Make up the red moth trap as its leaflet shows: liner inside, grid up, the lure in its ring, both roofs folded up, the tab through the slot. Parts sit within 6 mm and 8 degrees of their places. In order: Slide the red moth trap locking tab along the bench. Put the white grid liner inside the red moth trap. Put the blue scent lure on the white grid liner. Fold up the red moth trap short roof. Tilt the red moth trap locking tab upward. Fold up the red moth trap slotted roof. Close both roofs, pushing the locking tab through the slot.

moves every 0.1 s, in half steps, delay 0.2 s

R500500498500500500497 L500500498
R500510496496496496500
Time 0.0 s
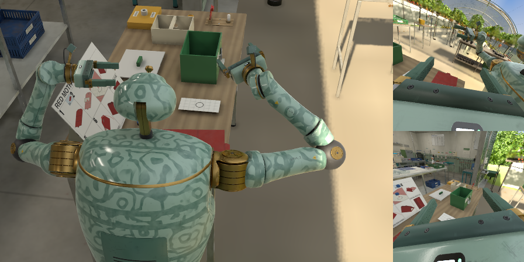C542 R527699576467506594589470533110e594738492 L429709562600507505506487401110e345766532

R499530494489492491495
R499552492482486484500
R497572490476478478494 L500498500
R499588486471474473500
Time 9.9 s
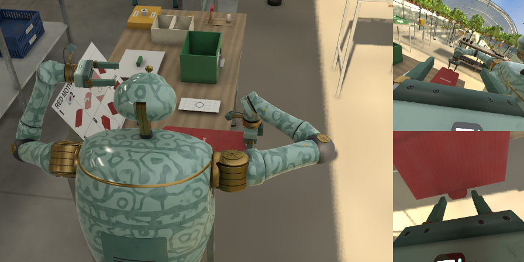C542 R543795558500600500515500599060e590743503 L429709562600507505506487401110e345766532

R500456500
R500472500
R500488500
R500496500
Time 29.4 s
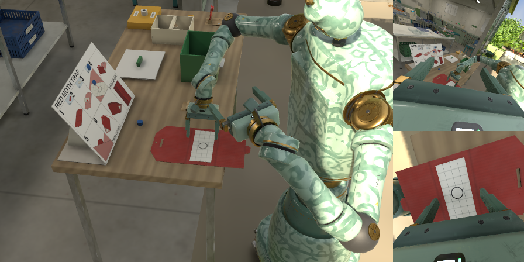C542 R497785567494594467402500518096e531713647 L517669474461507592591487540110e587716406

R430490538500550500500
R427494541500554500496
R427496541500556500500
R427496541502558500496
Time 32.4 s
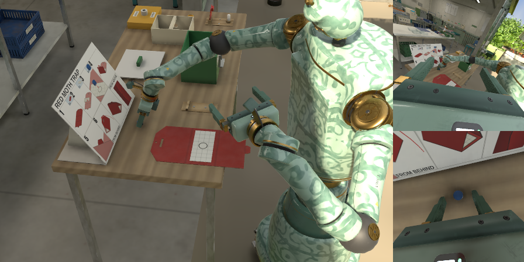C542 R435792599466594505514500599058e518719625 L517669474461507592591487540110e587716406

hold
R500498500500500500496
hold
R500498500500500500496
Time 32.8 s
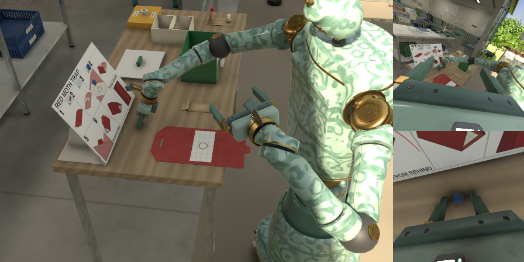C542 R434794599466594505514500599050e517720622 L517669474461507592591487540110e587716406

hold
R502498500500500500497
hold
R500500500500500500497
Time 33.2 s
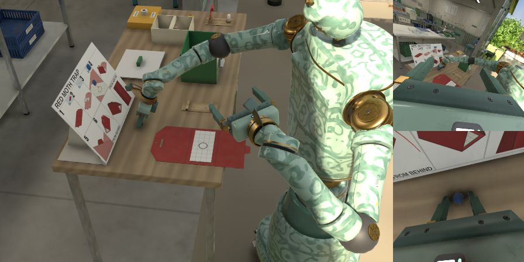C542 R434794599466594505514500599043e517720622 L517669474461507592591487540110e587716406

R500500500
R502498500500500500497
R502498500
R500498500500500500497
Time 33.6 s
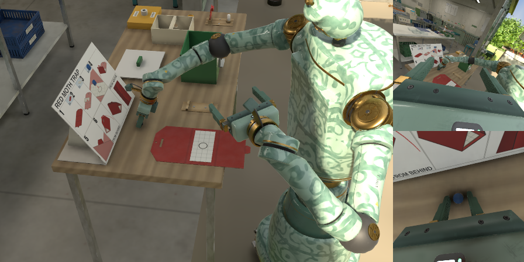C542 R434794599467594505514500599037e517720622 L517669474461507592591487540110e587716406

hold
R500500500500500500497
hold
R502500500500500502497
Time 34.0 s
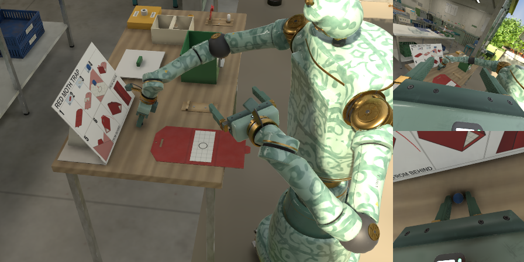C542 R434794599467594505514500599031e517720622 L517669474461507592591487540110e587716406

R502498500
R502498500500500500497
hold
R500498500500500500497
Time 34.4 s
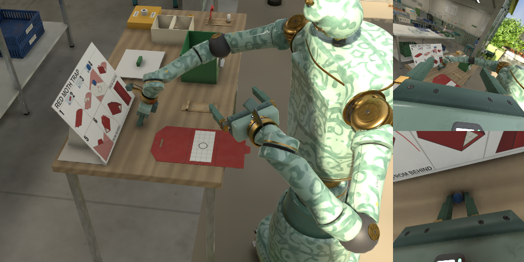C542 R434794599466594505514500599025e517720623 L517669474461507592591487540110e587716406

R500498500
R500498500500500500497
hold
hold
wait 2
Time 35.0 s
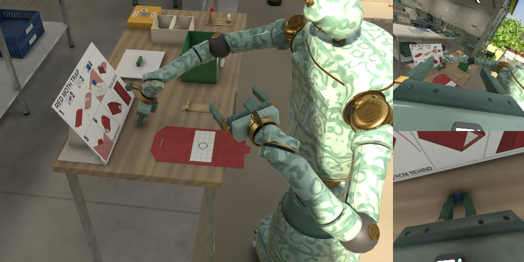C542 R434794599466594505514500599023e517720622 L517669474461507592591487540110e587716406

R502478500 L509522504
R502456499 L517550506
R512442495500494500500 L526574511500498498500
R524442488500486500500 L531592514501498496500
R546456475500474500500 L535608517
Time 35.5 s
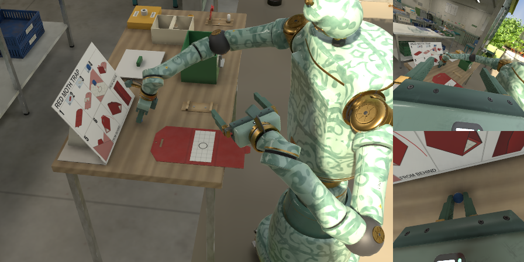C542 R435788599466594505514500599023e517718624 L519676475460507592591487540110e591719406

R568476462500460498500 L537616516500498498500
R584494454499450498500 L539618516501498496500
R592504447498446500500 L539618518
R596508446498444500500 L537618518501500496500
